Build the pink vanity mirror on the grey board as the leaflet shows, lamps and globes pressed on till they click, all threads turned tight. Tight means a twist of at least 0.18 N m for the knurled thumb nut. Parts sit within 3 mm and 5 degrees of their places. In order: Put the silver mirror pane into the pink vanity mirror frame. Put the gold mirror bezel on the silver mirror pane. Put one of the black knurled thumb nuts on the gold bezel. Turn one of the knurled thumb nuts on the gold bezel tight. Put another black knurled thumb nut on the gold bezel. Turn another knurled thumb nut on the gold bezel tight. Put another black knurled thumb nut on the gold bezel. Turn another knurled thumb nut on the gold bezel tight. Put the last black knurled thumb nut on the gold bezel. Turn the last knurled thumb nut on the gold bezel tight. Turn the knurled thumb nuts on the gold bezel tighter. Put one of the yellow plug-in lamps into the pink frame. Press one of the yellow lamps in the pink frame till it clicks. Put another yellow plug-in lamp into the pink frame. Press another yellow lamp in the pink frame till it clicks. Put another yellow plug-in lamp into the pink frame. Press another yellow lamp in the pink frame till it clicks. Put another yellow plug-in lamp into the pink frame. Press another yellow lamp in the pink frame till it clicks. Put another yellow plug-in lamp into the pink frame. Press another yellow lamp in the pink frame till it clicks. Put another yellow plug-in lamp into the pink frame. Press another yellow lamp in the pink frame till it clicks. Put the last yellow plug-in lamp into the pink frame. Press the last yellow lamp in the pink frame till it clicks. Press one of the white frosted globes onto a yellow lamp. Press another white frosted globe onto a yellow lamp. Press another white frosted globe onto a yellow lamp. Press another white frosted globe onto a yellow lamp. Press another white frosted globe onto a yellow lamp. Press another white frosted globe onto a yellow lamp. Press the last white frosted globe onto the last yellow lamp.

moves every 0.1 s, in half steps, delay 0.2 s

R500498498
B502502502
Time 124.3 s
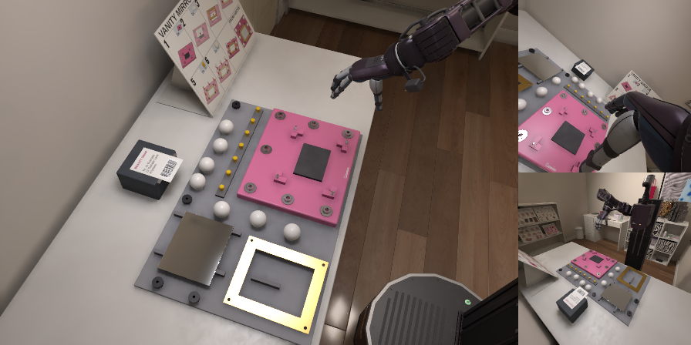C555 R560655411500600500407500537081t513490603i518589604m503590605r489590602l476588586e638605441

R501500496 B507508508
B514517516
B522526524
B528533531
B533539537
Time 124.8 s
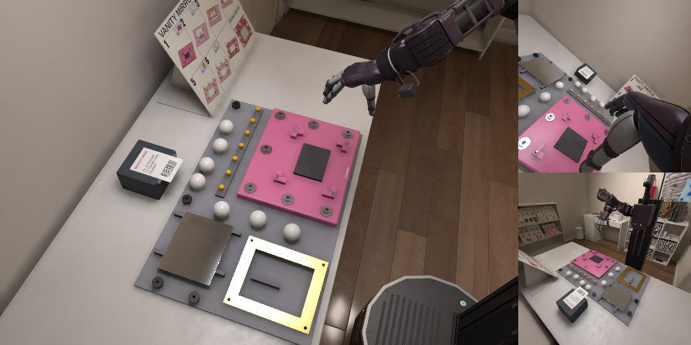C555 R553655404500600500406500534081t513490603i518589604m503590605r489590602l476588586e631605437

B536545542
B539549546
B541551548
B543553549
B542551548
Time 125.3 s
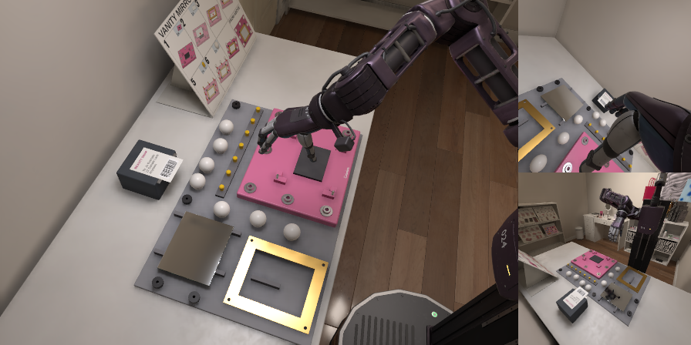C555 R521655373500600500402500521081t513490603i518589604m503590605r489590602l476588586e593605416

B540549546
B536545542
R508496501 B533541538
B528534533
B523527526
